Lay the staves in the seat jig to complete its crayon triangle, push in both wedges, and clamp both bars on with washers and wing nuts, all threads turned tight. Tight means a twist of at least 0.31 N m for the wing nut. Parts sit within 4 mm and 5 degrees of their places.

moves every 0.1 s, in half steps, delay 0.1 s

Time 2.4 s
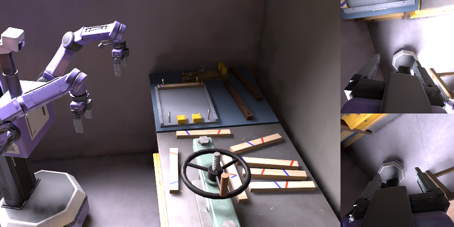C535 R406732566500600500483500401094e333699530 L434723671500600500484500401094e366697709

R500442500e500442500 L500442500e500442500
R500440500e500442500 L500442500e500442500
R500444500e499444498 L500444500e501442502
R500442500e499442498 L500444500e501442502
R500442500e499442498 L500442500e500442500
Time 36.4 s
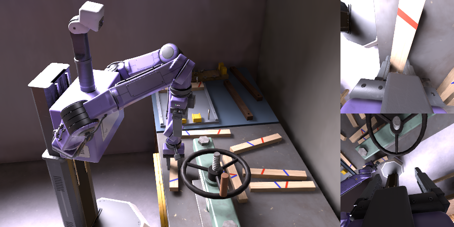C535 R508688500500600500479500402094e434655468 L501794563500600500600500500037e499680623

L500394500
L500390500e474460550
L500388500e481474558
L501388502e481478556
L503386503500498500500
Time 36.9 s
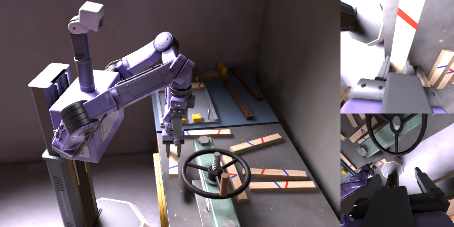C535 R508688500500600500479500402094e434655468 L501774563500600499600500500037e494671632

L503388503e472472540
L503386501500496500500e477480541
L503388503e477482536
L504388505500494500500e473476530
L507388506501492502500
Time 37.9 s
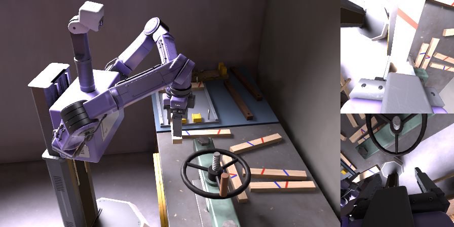C535 R508688500500600500479500402094e434655468 L503727566500600499600500510037e481658646

L531378531500464500500e471484515
L539384541502452499500e471482513
L550404554503438501500e466476513
L559430561500428500500e466478513
L564462568500420500500
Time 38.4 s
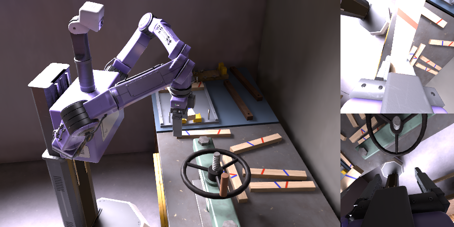C535 R508688500500600500479500402094e434655468 L509706572500600500594500534037e476655649

L566488573500416500500
L565508576502416499500
L564518579502416499500
L560524580502416499500
L555524584500416500500
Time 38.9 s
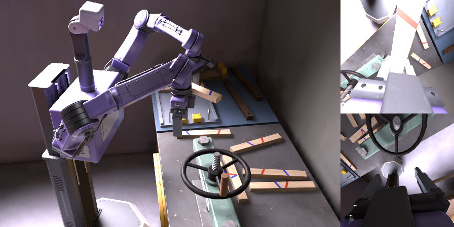C535 R508688500500600500479500402094e434655468 L522703586500600500560500580037e471653653

L550524588500416500500
L547524591500416500500
L543524593502416499500
L540524596502416499500
L537524597502416499500
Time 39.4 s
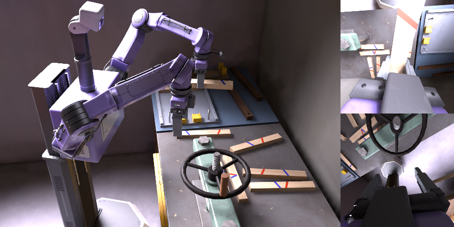C535 R508688500500600500479500402094e434655468 L533708604500600499505501600037e468654658

L534526601502418499500
L530526602500418500500
L527524605500416500500
L522524605500416500500
L519524606502416499500e484504519
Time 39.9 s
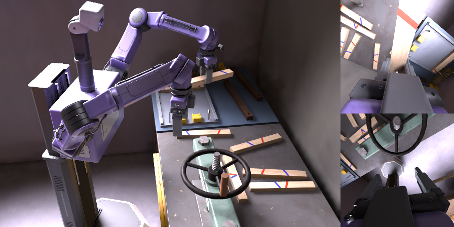C535 R508688500500600500479500402094e434655468 L540713624500600499449501586037e464654662

L512524606502416499500
L507524610502416499500
L501526611501416502500e480488497
L495524613501418502500e482468464
L494524614500416500500e486464452
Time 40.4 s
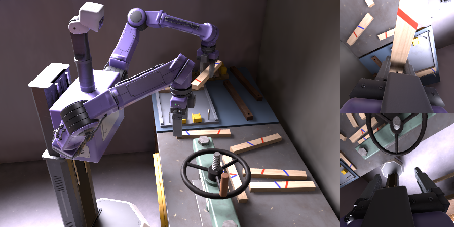C535 R508688501500600500479500402094e434655468 L542720648500600499407500537037e460653664

L490520615502416499500e490474461
L485520614502416499500
L484524615502416499500e501494487
L477526615502416499500e513490472
L472526613503416501500e524488455
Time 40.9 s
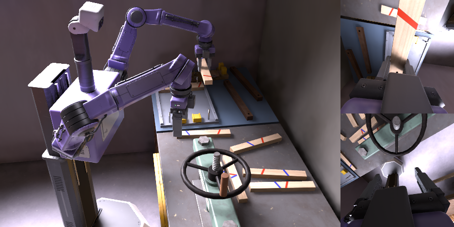C535 R508688500500600500479500402094e434655468 L540724671500600499402500479037e459650658

L465524611503416501500e533490445
L460522609503416501500e542498446
L454522609502416499500e544506453
L449522609502418499500e538512477
L443522611502418499500e526516501
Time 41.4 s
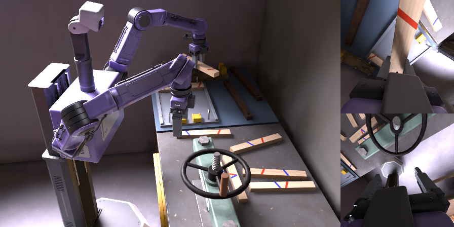C535 R508688500500600500479500402094e434655468 L533730691500600500427499432037e465649650

L441524610502418499500
L438534607500416500500
L441546604500418500500
L445562593501426502500
L454578582501436502500
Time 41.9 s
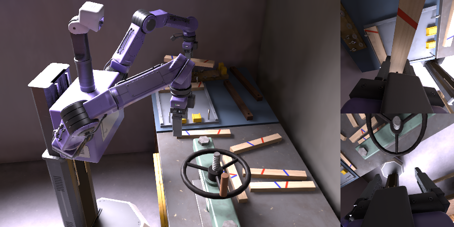C535 R508688500500600500479500402094e434655468 L521737715500600500482500402037e470654656

L464594563501452502500
L476606543502466499500
L484614525502480499500
L492616512
L497606503e529546525
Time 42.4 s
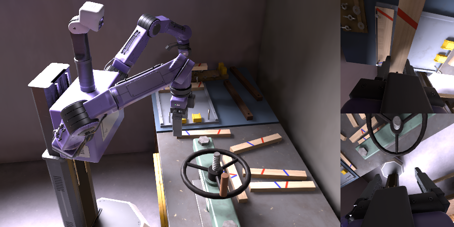C535 R508688501500600500479500402094e434655468 L515754726500600500510500401037e474662663

L499592498
L499566498
L499544496
L499524498
L499512498
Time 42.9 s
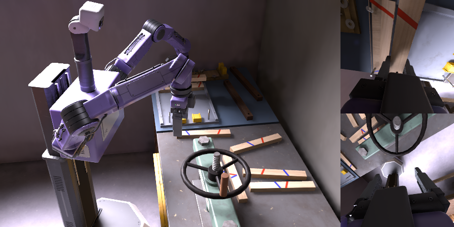C535 R508688501500600500479500402094e434655468 L514773727500600500512500401037e479670667

hold
hold
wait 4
L499496498
hold
hold
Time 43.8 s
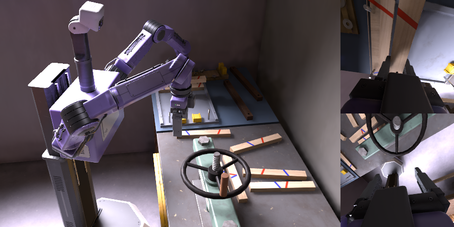C535 R508688500500600500479500402094e434655468 L514774726500600500511500401037e479670668

hold
hold
L499514498
L500530496
L502558493
L501578491498500501500
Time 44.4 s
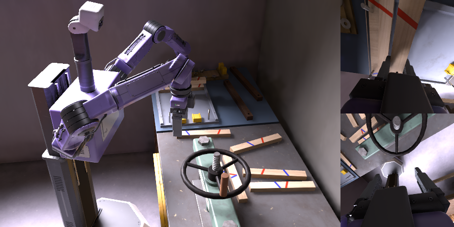C535 R508688500500600500479500402094e434655468 L514778726500600500511500401037e480672668

L501584491
L500578494
L499560498
L499546498
L499530498
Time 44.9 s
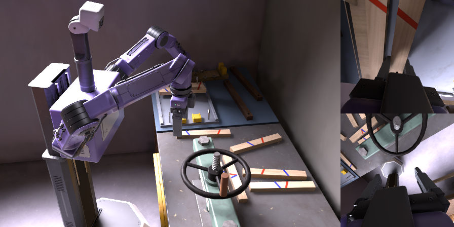C535 R508688501500600500479500402094e434655468 L514792725499600499511499401037e482680672

L500520500501500502510
L500508500500500500508
hold
hold
L500500500503500501500
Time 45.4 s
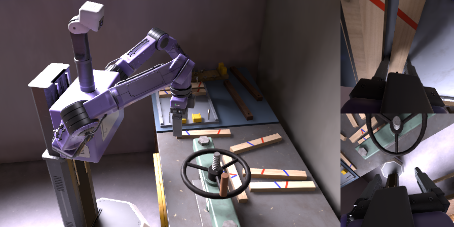C535 R508688500500600500479500402094e434655468 L514795725499600499511499401045e483683673

L500496500509500501500
L500490500518500502500
L499480498531500503500
L499474498543500505500
L499474503541500506500
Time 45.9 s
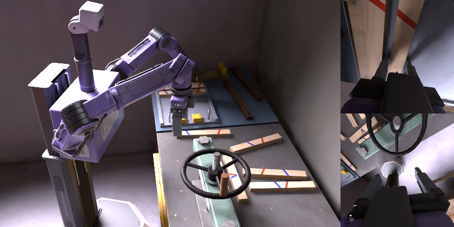C535 R508688501500600500479500402094e434655468 L514793725498599513511513402045e487679666

L498480511533500503500
L498488522520500501500
L497496531509500501500
L495498532
L495500526
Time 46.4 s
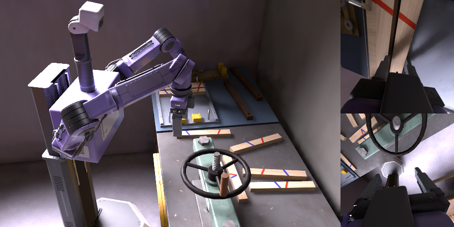C535 R508688500500600500479500402094e434655468 L514790729496596528511528405045e490679660

L497500516
hold
hold
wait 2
L501496502
L502492499
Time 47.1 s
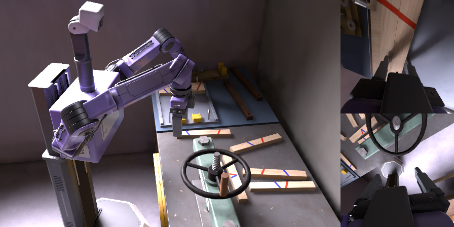C535 R508688500500600500479500402094e434655468 L514790730496596527511528405045e490679661

L500478496502502499500
L503466490500506500500
L508452476499520498500
L516448458496538495500
L524450433493564494500
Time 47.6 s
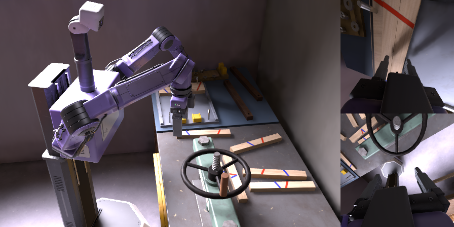C535 R508688501500600500479500402094e434655468 L514786729497596528508528404045e489675659

L531456411490584491500e427422506
L538464390488602492500e417428518
L539472376486610492519
L540476367483616496500
L539480366482618496500
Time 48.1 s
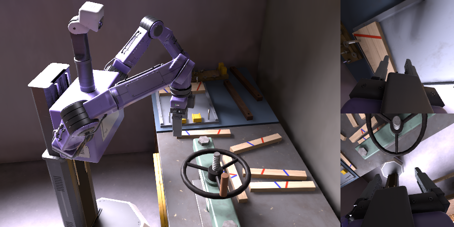C535 R508688500500600500479500402094e434655468 L521777709517597516450522417064e472659662

L537480364483618500500
L535480365484618502500e462502536
L531480367482618504500e486508520
L529478367483618506500e502514516
L527478368485618510500
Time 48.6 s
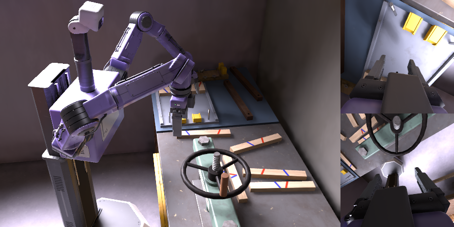C535 R508688500500600500479500402094e434655468 L528773682518598488403515478064e464659668

L524478371487618511500
L523480374490616514500
L522480376491616516500
L521480379494616517500
L522480383496616517500
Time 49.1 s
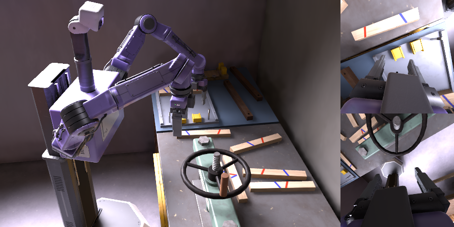C535 R508688500500600500479500402094e434655468 L533769659495597476413508549064e470663669

L522484387499614515500
L522492393501608515500
L519502408502594512500
L517512425502576510500
L511518451500550506500
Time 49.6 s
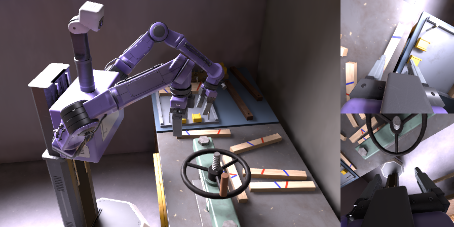C535 R508688500500600500479500402094e434655468 L538767635469595492478501597064e487670655

L507520472500528504500
L502516489500512500500
L501512497
L500506500
hold
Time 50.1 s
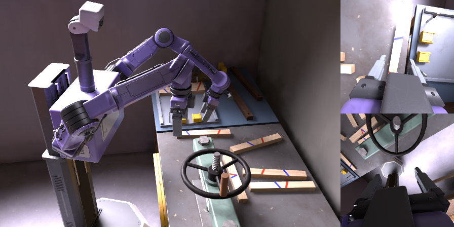C535 R508688500500600500479500402094e434655468 L539770630466594498495500600064e491673652

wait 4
L501500502
hold
hold
L500514500
L499530498
L499560496
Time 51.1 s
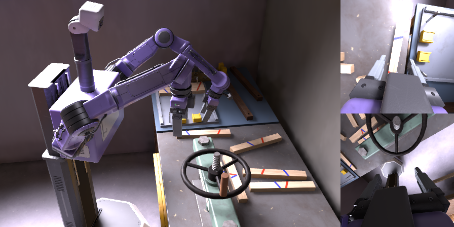C535 R508688500500600500479500402094e434655468 L539771630466594498495500600064e491674652

L499586496
L499606496
L499610498500500500500
L499596498
L499576498
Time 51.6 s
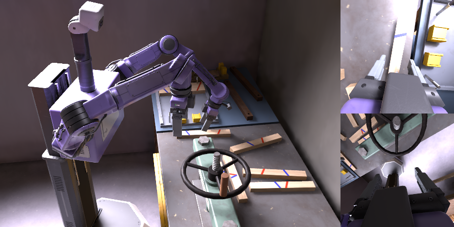C535 R508688500500600500479500402094e434655468 L539789630465594498495500600064e498684650

L499550498
L500530500
hold
L500506500
hold
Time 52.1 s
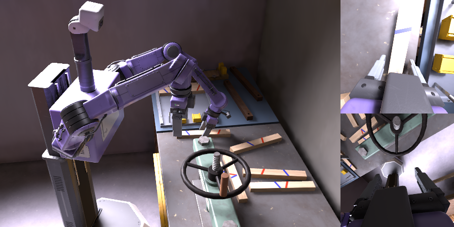C535 R508688500500600500479500402094e434655468 L539798629466594498495500600064e499689649

L500500500500500500460
L500500500500500500460
L500500500500500500460
L498500501500500500463
hold
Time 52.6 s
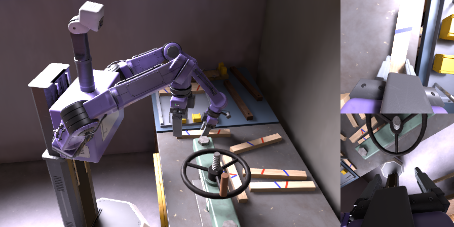C535 R508688500500600500479500402094e434655468 L539798629466594498495500600037e499689649

hold
L500500500
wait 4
L500496500
L500490500
L501476502
L500460506
L501438519
L501418538
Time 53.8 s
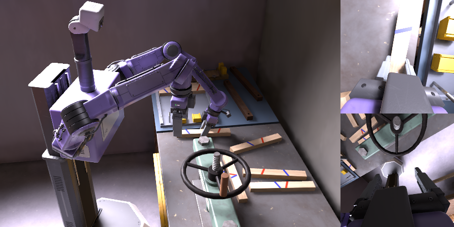C535 R508688500500600500479500402094e434655468 L539794630466594498495500600037e498685650

L503402565
L502394591500498500500
L499392611
L494396626501496502500
L489404636
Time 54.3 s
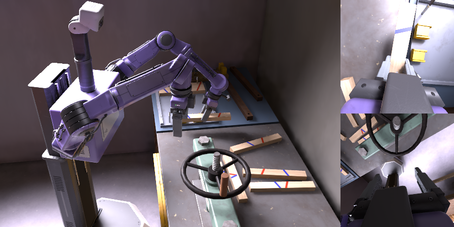C535 R508688500500600500479500402094e434655468 L539777643466594498495500600037e490677658

L483414643501496502500
L475430650
L466444654
L454464656501498502500
L446482657501496502500
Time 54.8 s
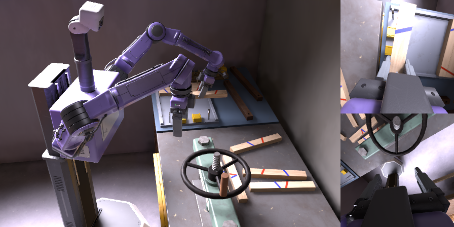C535 R508688500500600500479500402094e434655468 L535760674466594497492501600037e476673673

L436502654
L430520650
L427538641502498499500
L428550626502496499500
L438554602
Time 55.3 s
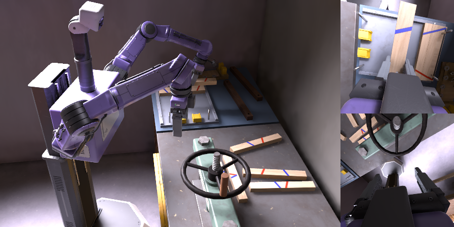C535 R508688500500600500479500402094e434655468 L522762704466594496490501599037e465679685

L452554576
L469544548
L484532525
L493520511
hold
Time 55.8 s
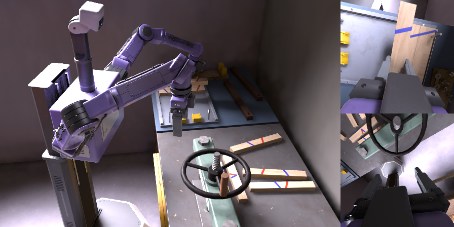C535 R508688501500600500479500402094e434655468 L514771716466594496489500599037e463684689

hold
L500500500
hold
hold
L499514496
L500530494
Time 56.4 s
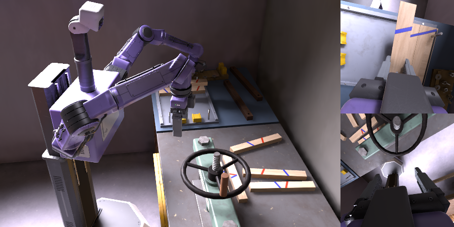C535 R508688500500600500479500402094e434655468 L514772717466594496489500599037e463685689

L501558491
L501578491500498500500
L502584493
L500578494
L500560496
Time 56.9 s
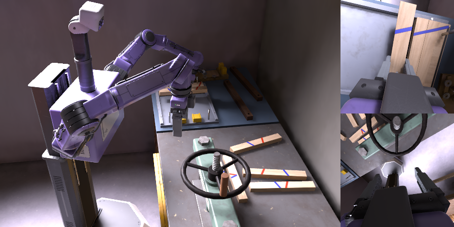C535 R508688500500600500479500402094e434655468 L515785715466594496488500599037e465691690

L499546498500500500500
L501530497
L500520500500500500510
L500510500500500500508
hold
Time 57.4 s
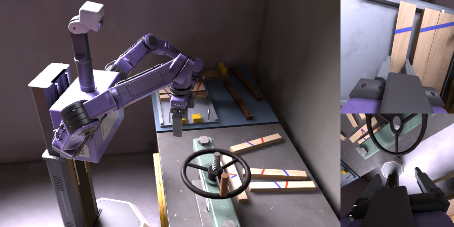C535 R508688500500600500479500402094e434655468 L515794715466594496488500599045e468697690

hold
L500498500502500499500
L500496500509500501500
L497490499518500502500
L494482496531500503500e507456485
L492476496542500503500e512444476
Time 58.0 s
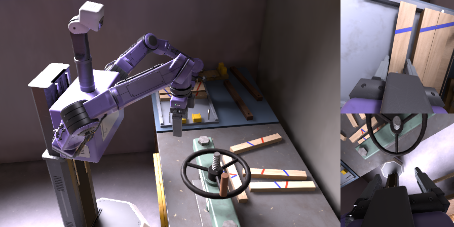C535 R508688501500600500479500402094e434655468 L514793715465594501488495599045e469694689

L492476501540500504500
L493480509532500505500
L493488522518500504500
L494494530
L495498532
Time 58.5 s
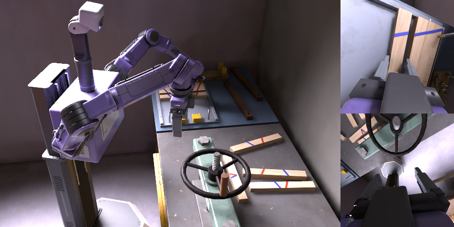C535 R508688500500600500479500402094e434655468 L513789716463590521488473596045e471687685

L495500526
L497500516
hold
hold
hold
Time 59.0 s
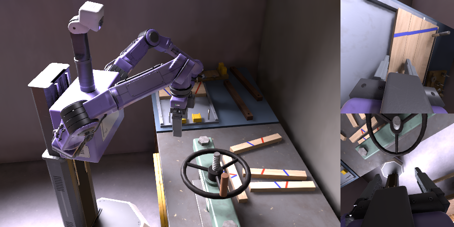C535 R508688500500600500479500402094e434655468 L512789720462590522488472595045e471688686

L500496500
L501492497
L502478493502498499500
L503466486501494497500
L508452469500478496500
L513448448501460491500
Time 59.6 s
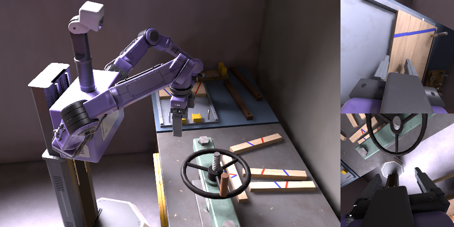C535 R508688500500600500479500402094e434655468 L513786719463590522487472595045e470685685

L522454417501434487500
L529464389504414482500
L537474366507398480500
L541480354509388479504
L544484349512384481500e521448443
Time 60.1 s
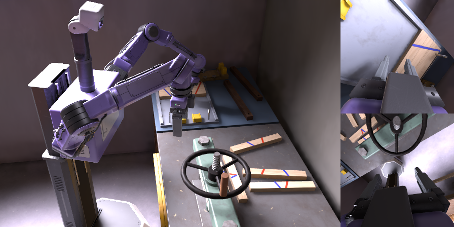C535 R508688500500600500479500402094e434655468 L518778700466594506439473575045e473675677

L544486349514382482500e522446434
L544486351520382484500e528446421
L542488352521382488500e534448404
L542488352522384492500
L542488352524384495500
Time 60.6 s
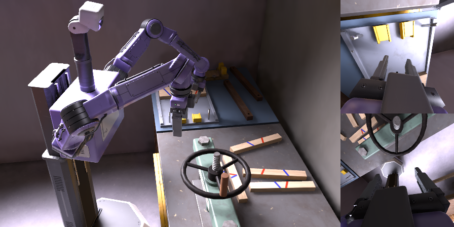C535 R508688500500600500479500402094e434655468 L526775674477597496403478512049e477666665

L541488352525384499500
L541488352525384503500
L539486353524384508500
L538486351521384511500
L537486349518384514500
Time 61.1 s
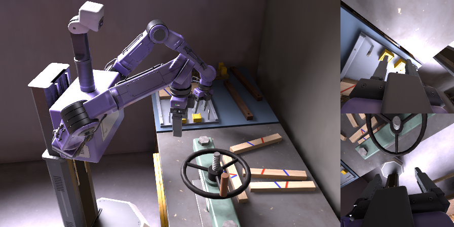C535 R508688500500600500479500402094e434655468 L535772642481598497432484429049e486661633

L535486348515384518500
L537486347512384521500
L536486345509384524500
L538486345505384526500
L539484342502384527500
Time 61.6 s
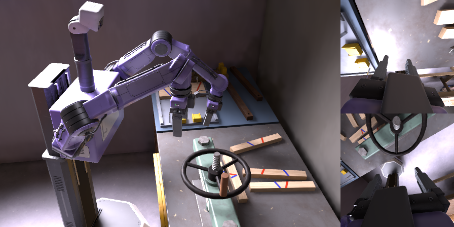C535 R508688500500600500479500402094e434655468 L543769611473596488506490401049e491667615

L541482341497384527500
L543482341493384526500
L545482342488382524500
L547482341484382521500e499516464
L550486344481386518500e491510459
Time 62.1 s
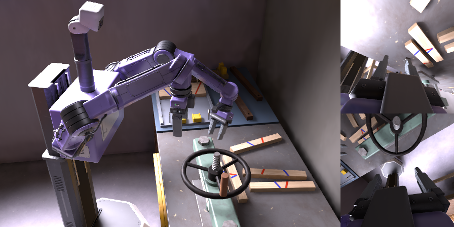C535 R508688500500600500479500402094e434655468 L551766579475590464577496437049e493674609

L549492353480390514500
L545502374480406510500
L537512400483424506500
L525518437488448502500
L517520466494470500500
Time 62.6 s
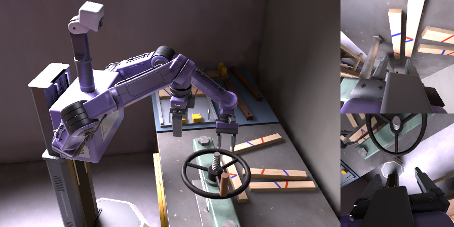C535 R508688500500600500479500402094e434655468 L559766553499583444600500498049e491676600

L510516488
L505510496
hold
hold
L501500502
